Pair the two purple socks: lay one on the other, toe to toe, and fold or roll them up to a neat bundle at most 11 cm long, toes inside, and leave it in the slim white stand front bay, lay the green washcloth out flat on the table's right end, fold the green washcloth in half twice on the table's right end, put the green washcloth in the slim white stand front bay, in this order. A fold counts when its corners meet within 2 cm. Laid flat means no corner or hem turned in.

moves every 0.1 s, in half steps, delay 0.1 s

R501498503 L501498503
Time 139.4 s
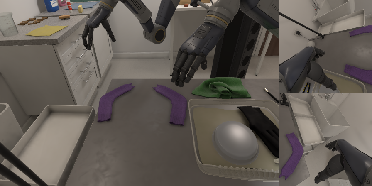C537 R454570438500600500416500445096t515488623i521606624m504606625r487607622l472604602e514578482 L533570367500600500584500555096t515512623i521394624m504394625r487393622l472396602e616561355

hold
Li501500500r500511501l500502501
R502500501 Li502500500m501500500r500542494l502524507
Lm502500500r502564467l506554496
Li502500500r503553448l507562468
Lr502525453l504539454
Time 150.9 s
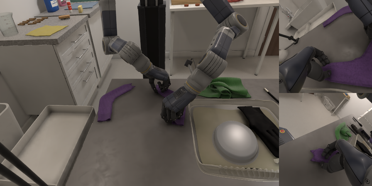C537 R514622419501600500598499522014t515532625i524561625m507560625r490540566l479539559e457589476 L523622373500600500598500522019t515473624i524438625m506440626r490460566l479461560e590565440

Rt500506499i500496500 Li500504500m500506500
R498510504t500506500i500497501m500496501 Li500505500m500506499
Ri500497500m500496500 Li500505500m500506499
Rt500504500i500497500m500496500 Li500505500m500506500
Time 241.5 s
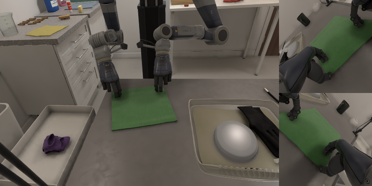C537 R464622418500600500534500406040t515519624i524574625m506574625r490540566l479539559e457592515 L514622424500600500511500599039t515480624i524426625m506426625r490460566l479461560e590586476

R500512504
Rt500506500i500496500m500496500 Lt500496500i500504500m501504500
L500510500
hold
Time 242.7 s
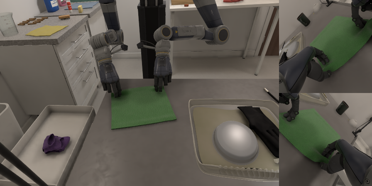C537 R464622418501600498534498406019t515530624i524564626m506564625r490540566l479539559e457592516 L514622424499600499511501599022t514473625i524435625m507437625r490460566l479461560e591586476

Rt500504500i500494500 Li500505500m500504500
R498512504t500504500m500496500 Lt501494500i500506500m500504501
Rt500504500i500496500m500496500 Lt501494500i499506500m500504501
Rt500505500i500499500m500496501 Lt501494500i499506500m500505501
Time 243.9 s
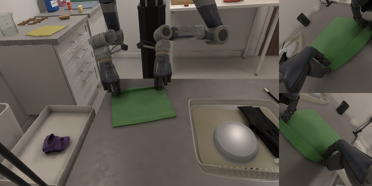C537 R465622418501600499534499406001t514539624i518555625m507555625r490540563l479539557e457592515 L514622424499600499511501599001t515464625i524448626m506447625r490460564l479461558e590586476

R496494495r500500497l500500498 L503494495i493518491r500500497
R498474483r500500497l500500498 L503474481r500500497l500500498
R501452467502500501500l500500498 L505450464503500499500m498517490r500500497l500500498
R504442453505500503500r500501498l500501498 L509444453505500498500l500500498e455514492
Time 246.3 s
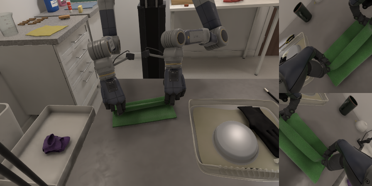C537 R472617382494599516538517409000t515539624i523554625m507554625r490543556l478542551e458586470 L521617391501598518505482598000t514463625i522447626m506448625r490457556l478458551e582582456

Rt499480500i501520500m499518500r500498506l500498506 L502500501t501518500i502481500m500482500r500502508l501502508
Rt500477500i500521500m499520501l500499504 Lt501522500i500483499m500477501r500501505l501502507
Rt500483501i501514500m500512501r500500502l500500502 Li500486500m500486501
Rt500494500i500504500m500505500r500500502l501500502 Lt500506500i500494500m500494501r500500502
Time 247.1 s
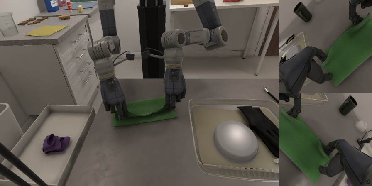C537 R472617382494599516538517409043t515518624i524575625m506576625r490541565l479540558e458586470 L522617391501598517505483598042t515482624i524425626m506424626r490459565l478461560e582582457

R500482500491500495500m500502500 L501480498488500501500m500498500e508498502
R508470502483498493500t500505500i500496500m500495500 L509466491481508501500
R521466511480496492500t500505500i500496500m500496500 L528454476478522502500
R537472524481494493500i500496500m500495500 L549452462480538503500
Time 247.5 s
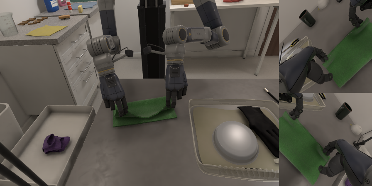C537 R474612382497600507540507408040t515519624i524575625m506574625r490541566l478539560e458587472 L523612389501600508510492599046t515484624i524423626m506423625r490459566l479461560e584582458

R554486535489492494500t500500501i499500500m500499500 L567460449489556503500
R564502542496490498500t501510498i499495499m500495498r500500499l501500499 L576470440497566501500
R564510542500488500500t500499500i499500500m501500500r500499500l501500500 L577474439500566500500
R553518537500490500500t501513497i500494499m500494498r500500499l500500499 L568476447499558502500e551442463
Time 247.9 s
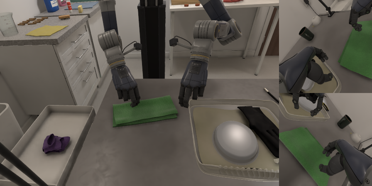C537 R486611389500600499546499411030t516525624i523571625m506570624r490541565l479539559e459590480 L538604377501600501551499586046t515484624i524423626m506423625r490459566l479461560e596576458

R536528526500494500500t499497501i501501501m500501501r500500501l500500501 L546480463499540502500
R520534508501496498500t500504499i500499500m500499500r500501500l500499500 L524486481499524502500
R511532488t499494502i500501501m500503502r500500501 L508492493
R507522470
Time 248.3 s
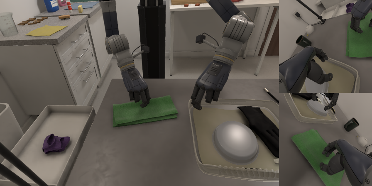C537 R493617393500600500550500413026t515528623i524570625m506569624r490541566l479539559e459591485 L547600369500600500572500569046t515484624i524423626m506423625r490459566l479461560e603567452

R507508456
R508498450
R508496446
R508496446
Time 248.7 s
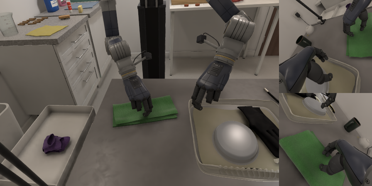C537 R495619382500600500550500413031t515524625i523570626m506570626r490540566l479539559e460589477 L547600369500600500572500569046t515484624i524423626m506423625r490459566l479461560e603566452

R508498446
R508496450e517474455
R508486455
R500472470t500495500i500505500m500505500 L496500503498502499500
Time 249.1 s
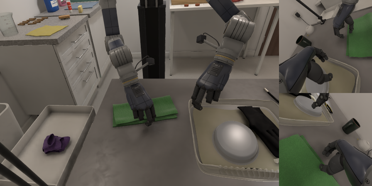C537 R498618370501600500550500413031t515524625i523570626m506570626r490540566l479539559e463584466 L547600369500600500572500569046t515484624i524423626m506423625r490459566l479461560e603566452

R485458499497494501500t500494500i500506500m500506500 L488500505498504499500
R466452530497488501500 L477498506500506500500
R446462555500484500500 L465496507500508500500
R434474574501480498500i500501500 L461496507500510500500
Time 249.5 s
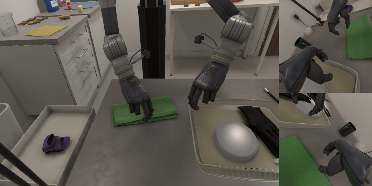C537 R493610372500600499555499417042t515518625i524575626m506576626r490540566l479539559e462582463 L544601370500600500575500567046t515484624i524423626m506423625r490459566l479461560e602567451

R429480580501478498500 L456498506500512500500
R429482580502476501500 L457500505500512500500
R433482578502476501500 L459500506500512500500
R442484569502480501500 L465498507500510500500
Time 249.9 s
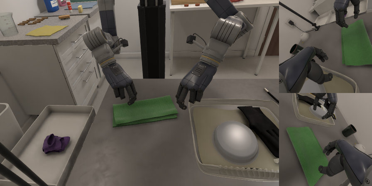C537 R478605388500600499568499427043t515518625i524576626m506576626r490540566l479539559e457588473 L534601370500600500580500560046t515484624i524423626m506423625r490459566l479461560e599566447

R458488550502486501500 L475498505500508500500e494492486
R474494532503492499500 L485498503
R488498514503496499500
hold
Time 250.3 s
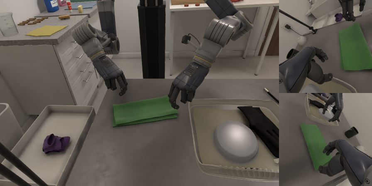C537 R470603398501600499575499434043t515518625i524576626m506576626r490540566l479539559e454590479 L530600371500600501583500556046t515484624i524423626m506423625r490459566l479461560e597565444

hold
L496504507495492504500
L492512511490478511500
L488524519485462517500
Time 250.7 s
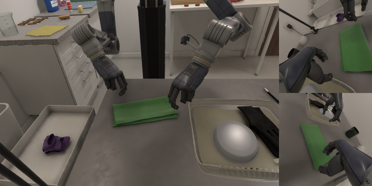C537 R470603398501600500575500434043t515518625i524576626m506576626r490540566l479539559e454590479 L529601372498600498580503560046t515484624i524423626m506423625r490459566l479461560e598566446

L483532525480450521500
L482538522479454518500
L485540517482466513500
L491536509490482506500
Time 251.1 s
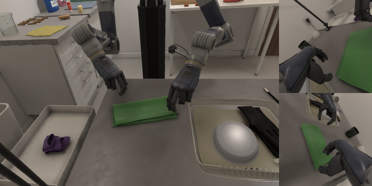C537 R470603398501600500575500434043t515518625i524576626m506576626r490540566l479539559e454590478 L525609375487597481555523581046t515484624i524423626m506423625r490459566l479461560e592581464

L495526504
L502514501
hold
hold
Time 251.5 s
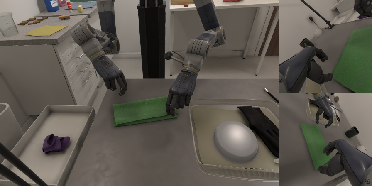C537 R470603398501600500575500434043t515518625i524576626m506576626r490540566l479539559e454590478 L524614375486597478550526583046t515484624i524423626m506423625r490459566l479461560e587586472

hold
hold
L499502502
L499508502
L498518504e501500503
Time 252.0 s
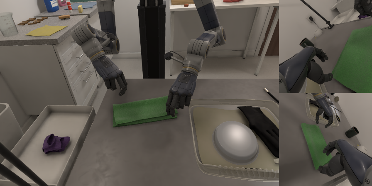C537 R470603398501600500575500434043t515518625i524576626m506576626r490540566l479539559e454590478 L524614375486597478550526583046t515484624i524423626m506423625r490459566l479461560e587586472

L500524504e499502506
L501524503e497502505
L498520504e496502503
R499498502 L499512502e497500501
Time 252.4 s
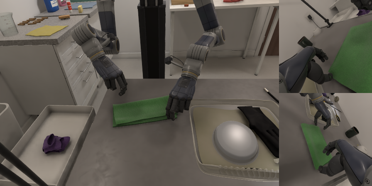C537 R470603398501600500575500434043t515518625i524576626m506576626r490540566l479539559e454590478 L524619376486597478550526582046t515484624i524423626m506423625r490459566l479461560e587587473

L500506500e499500497
L500504496e502498492
L502504492e503496490
L501504489e504496488
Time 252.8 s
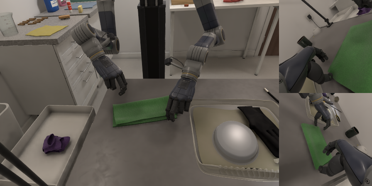C537 R470603398501600500575500434043t515518625i524576626m506576626r490540566l479539559e454590478 L524620375486597478550526583046t516483624i524423626m506423625r490459566l479461560e586587473

L503504490e504496488
L501502494t499501501e505496491
L500498496t498501501
L501486498
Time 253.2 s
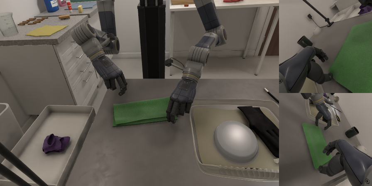C537 R470603398501600500575500434043t515518625i524576626m506576626r490540566l479539559e454590478 L525620373486597479550525583046t516483625i524423626m506423625r490459566l479461560e587586470

L503470499
L508452497504504497500
L518440496510510494500
L533436488519520485500
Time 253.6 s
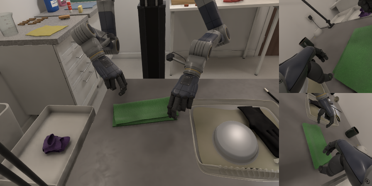C537 R470603398501600500575500434043t515518625i524576626m506576626r490540566l479539559e454590478 L526612372488597481553523582046t514484625i524423626m506423625r490459566l479461560e589584467

L545436483526528480500t501499500
L540448485523526482500
L525464491514518490500
L511480497507508495500
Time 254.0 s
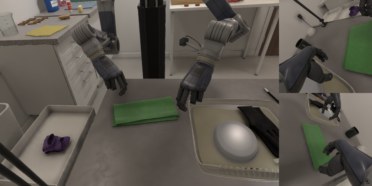C537 R470603397501600500575500434043t515518625i524576626m506576626r490540566l479539559e454590478 L535601369498600498568502573046t515484625i524423626m506423625r490459566l479461560e598569451

hold
hold
hold
L495508506500490500500t500494500i500505500m500504500
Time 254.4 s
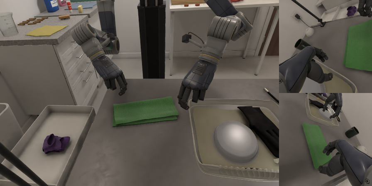C537 R470603398501600500575500434043t515518625i524576626m506576626r490540566l479539559e454590478 L536599369500600500570500572046t515483625i524423626m506423625r490459566l479461560e599566448

L488518514500478500500i500506500m500505500e496514512
L478530525499458497500t500494499i500506500m500505500
L472542533499442497500t500495499
L466548534500438500500t500499500m500502500
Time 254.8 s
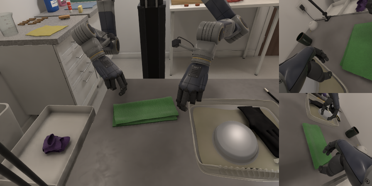C537 R470603398501600500575500434043t515518625i524576626m506576626r490540566l479539559e454590478 L533604373500600500551499586034t515477625i524429626m506427625r490459566l479461560e598570450

L470550532499442502500m500502500
L480550521498460499500t500501500
L489548512498478499500
L496540507
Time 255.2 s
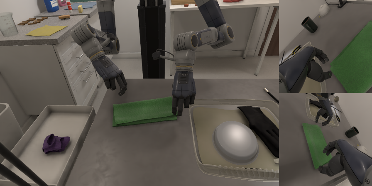C537 R470603398501600500575500434043t515518625i524576626m506576626r490540566l479539559e454590478 L527616378500600500517500599032t515477625i524429626m506430625r490459566l479461560e588580457

L498532504500498500500e497502505
L502522501
L502512501t500499500i500502500m500501500
L500506500t500494499i500504499m500503499r500500499l500500499
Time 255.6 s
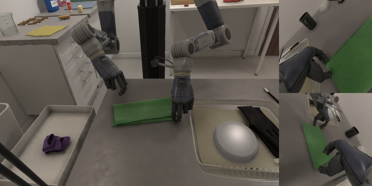C537 R470603398501600500575499434043t515518625i524576626m506576626r490540566l479539559e454589478 L527622378500600500514500599032t516477624i524430626m506430625r490459566l479461560e587581460

Lt500487497i499507498m500506498r500500497l500500497
L501506498t502477494i499511497m500510497l501500497
L501506498t503470489i498515496m499514495r500500497
L499504497t503475490i499513496m499512495r500500497l501499498
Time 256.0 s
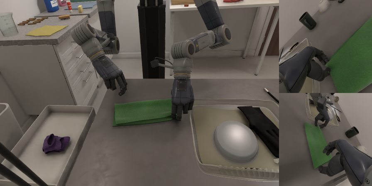C537 R470603398501600500575500434043t515518625i524576626m506576626r490540566l479539559e454589478 L527622378500600500514500599008t516462621i523438623m506438623r490459564l479461557e587581459

Lt501487495i499509498m500508498l501499498
L500500500t500493498i499507499m500503500r500500497l500500498
Lt499498500i500505499m500500501r500500497l500500498
Lt499500501i500504500m500500501l500500498
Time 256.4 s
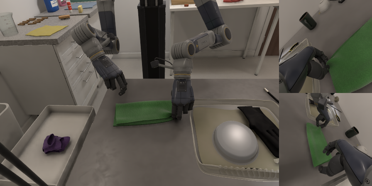C537 R470603398501600500575499434043t515518625i524576626m506576626r490540566l479539559e454589478 L527622377500600500514500599001t517458620i523440624m506443622r490460560l479460555e586581459

L501500503t499502501i500503500m500499501r500499497l500499498
L501490503t499503502i500502500m500499501l500499498
L501476503t499503502m500499501r500499499
L503462499500508500500t499507502i500497501m501495502r500500502l500500501
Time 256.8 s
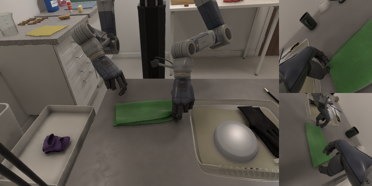C537 R470603398501600500575500434043t515518625i524576626m506576626r490540566l479539559e454589478 L527621377500600500514500599005t516461622i523441625m506442624r490459557l478459552e587581459

L507450495500516500500t499515502i500488501m501487502r500501504l500501503
L516444486500534500500t499520501i500483501m500483501r500501508l501503505
L526444480500552500500i500486500m500486500l501501506
L531444475500560500500
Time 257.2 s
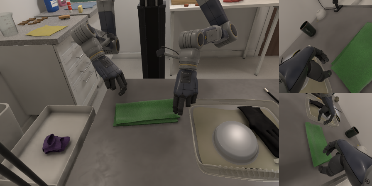C537 R470603398501600500575499434043t515518625i524576626m506576626r490540566l479539559e454589478 L529610375500600500533500594035t515477625i524428626m506428626r490460563l479461556e591577455

L532446474500560500500e545442460
L524458479500548500500i500499500l500500501
L514472490499530502500
L506486497499514502500
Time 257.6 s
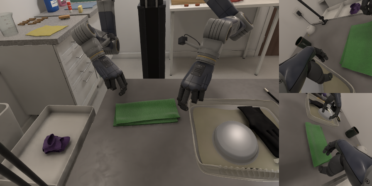C537 R470603398501600500575500434043t515518625i524576626m506576626r490540566l479539559e454590478 L535600370500600500567500574045t515483624i523423626m506423625r490460566l479461559e600566448

L502496501500504500500
L499500502
hold
L499498502500502500500t500497500i500503500m500503500
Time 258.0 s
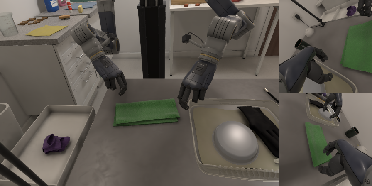C537 R470603398501600500575500434043t515518625i524576626m506576626r490540566l479539559e454590478 L536599369500600500570500571045t515483624i524423626m506423625r490460566l479461559e600565447

L495500504500510500500t501492499i500504499m500503499
L492502507497522501500t500497500i500502500m500503500
L487504511496542503500t501492499i500504499m500504499r500500499l500500499
L484508514495560504500t500502500i500499500m500500501r500500501l500500501
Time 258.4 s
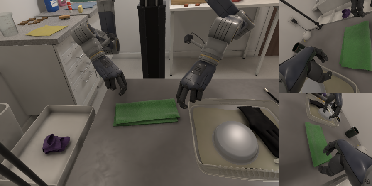C537 R470603398501600500575500434043t515518625i524576626m506576626r490540566l479539559e454590478 L535600370499600499579501562037t515478624i523426625m506426625r490460566l479461559e600565447

L483508516495568506500l500500501
L481508515495572506500r500500501l500500501
L480508517494574508500e474476459
L480508517495574509500
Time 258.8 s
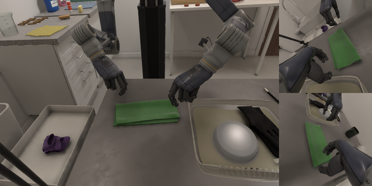C537 R470603398501600500575500434043t515518625i524576626m506576626r490540566l479539559e454590478 L530602373494600497599507514039t515480624i523426625m506426626r490460567l479461560e597563442

L481510515498572508500
L482510513498568508500
L486518510499554506500
L492530507500538504500
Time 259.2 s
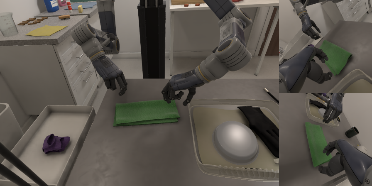C537 R470603398501600500575500434043t515518625i524576626m506576626r490540566l479539559e454590478 L526604376486599501592513462039t515480624i523426625m506426626r490460567l479461560e588557432

L499540502499520502500
L505546498
L504546500
L502540501500500500500
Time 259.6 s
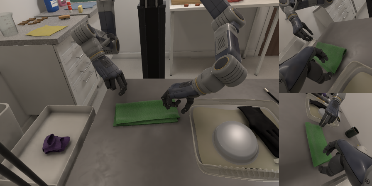C537 R470603398501600500575500434043t515518625i524576626m506576626r490540566l479539559e454590479 L526614376485599502586514450039t515480624i523426625m506426626r490460567l479461560e580556429

L502532501
L501526503
L499516502
L498508504
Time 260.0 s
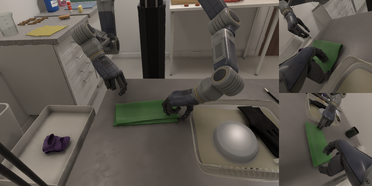C537 R470603398501600500575500434043t515518625i524576626m506576626r490540566l479539559e454590479 L526621376485599503586514450039t515480624i523426625m506426626r490460567l479461560e577557428

L497502505
L494502508
L490500511m500500499
L489498512
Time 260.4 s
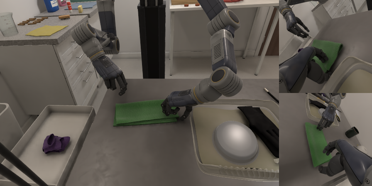C537 R470603398501600500575500434043t515518625i524576626m506576626r490540566l479539559e454590479 L525621376485599502586514450040t515481624i523426625m506426626r490460567l479461560e576557428

L489494512t500500501e509498500
L489490512e507498499
L492488511
L489488512m500500501
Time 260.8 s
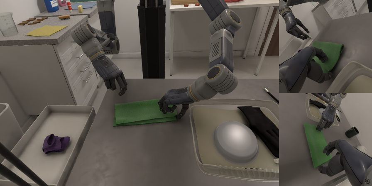C537 R470603398501600500575500434043t515518625i524576626m506576626r490540566l479539559e454590478 L523620378485599502586514450040t515481625i523426625m506426625r490460567l479461560e578558429

L489490512
L490492511
L490496511
L490498511
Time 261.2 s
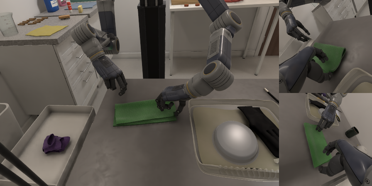C537 R470603398501600500575500434043t515518625i524576626m506576626r490540566l479539559e454589479 L521618380485599502586514450040t515481625i523426625m506426626r490460567l479461560e580559431

L493500510
L495502506
hold
L498498504
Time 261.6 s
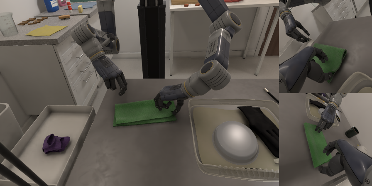C537 R470603398501600500575500434043t515518625i524576626m506576626r490540566l479539559e454589479 L519619382485599502586514450040t515481625i523426625m506426626r490460567l479461560e580560431

hold
hold
Lt500494499i500503500m500505499
Li500504500
L502500501t500494500m500505500
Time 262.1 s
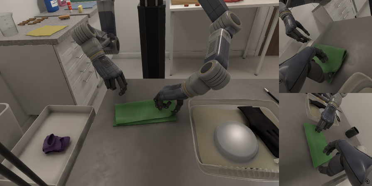C537 R470603398501600500575500434043t515518625i524576626m506576626r490540566l479539559e454589479 L519619382485599502586514450036t515478625i523427625m506428625r490460567l479461560e580560432

Lt500496500i500504500m500504500
Lt500497500i500504500m500504500
Lt500496500i500504500m500505500
Lt500496500i500504500m500505500
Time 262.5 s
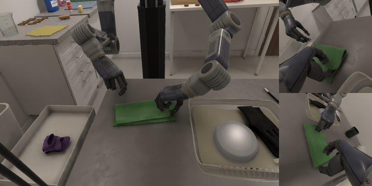C537 R470603398501600500575500434043t515518625i524576626m506576626r490540566l479539559e454589479 L519619381485599503586514450025t515473624i523432625m506434625r490460567l479461560e580560431

Lt500496500i500504500m500504500
Lt500496500i500504500m500505500
Lt500496500i500504500m500505500
Lt500496500i500504500m500505500
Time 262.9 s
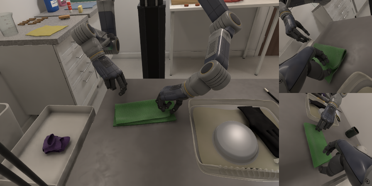C537 R470603398501600500575500434043t515518625i524576626m506576626r490540566l479539559e454589479 L519619381485599502586514450016t515469624i523437625m506439625r490460567l479461560e580560431

Lt500495500i500504500m500505500
Lt500495500i500504500m500505500
Lt500495500i500504500m500505500
Lt499495500i500504500m500505500
